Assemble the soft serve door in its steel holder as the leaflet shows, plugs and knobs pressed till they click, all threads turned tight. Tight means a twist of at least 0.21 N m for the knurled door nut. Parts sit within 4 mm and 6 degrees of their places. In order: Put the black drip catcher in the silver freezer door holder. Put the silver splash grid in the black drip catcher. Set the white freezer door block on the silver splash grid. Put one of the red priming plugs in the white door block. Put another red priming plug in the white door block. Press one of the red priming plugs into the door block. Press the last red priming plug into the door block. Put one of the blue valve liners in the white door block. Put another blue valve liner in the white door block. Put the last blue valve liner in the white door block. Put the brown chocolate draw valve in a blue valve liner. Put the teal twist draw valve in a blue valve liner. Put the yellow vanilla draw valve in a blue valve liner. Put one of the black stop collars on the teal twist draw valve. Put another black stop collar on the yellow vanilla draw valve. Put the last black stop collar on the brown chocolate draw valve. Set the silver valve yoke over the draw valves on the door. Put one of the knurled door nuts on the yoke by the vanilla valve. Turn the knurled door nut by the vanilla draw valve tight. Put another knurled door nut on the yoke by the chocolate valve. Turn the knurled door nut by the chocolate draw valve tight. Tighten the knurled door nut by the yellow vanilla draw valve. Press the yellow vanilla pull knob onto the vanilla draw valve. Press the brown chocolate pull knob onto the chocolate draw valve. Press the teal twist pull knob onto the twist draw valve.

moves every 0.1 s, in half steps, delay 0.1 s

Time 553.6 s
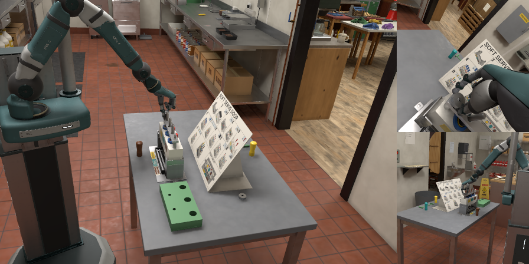C530 R473669593500600500592500539004t500532625i531558626m507544572e393553555

Ri494492497
Rt511506499i493492496
Rt512507498i493492496
Rt513508497i493491496
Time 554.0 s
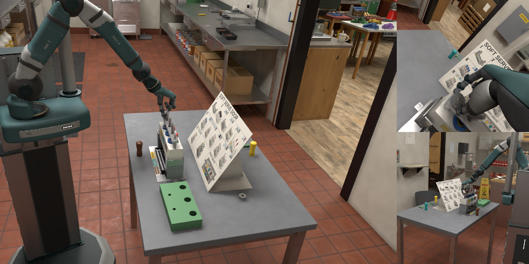C530 R473669593500600500592500539008t503530625i527560626m507544572e393553555

Rt513509497i493491496
Rt512510497i493490496
Rt511512497
Rt509513497i497488497
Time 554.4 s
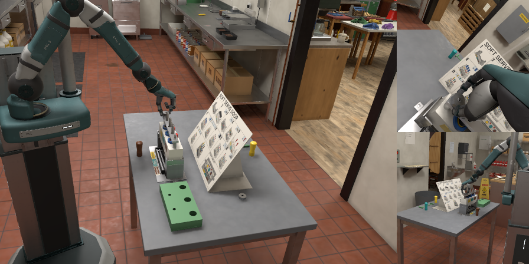C530 R473670593500600500592500539013t512525625i518564626m507544572e393553555

Rt504499500i497502500
Rt503496500i498505500
Rt501496500i500504500
Rt495497500i506502500
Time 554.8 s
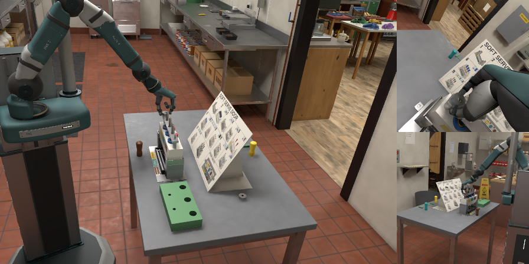C530 R473669593500600500592500539018t516523625i515567626m507544572e393553555

Rt487501500i513498500
Rt483506500i516494500
Rt487509500i512492500
Rt496510500i504491499
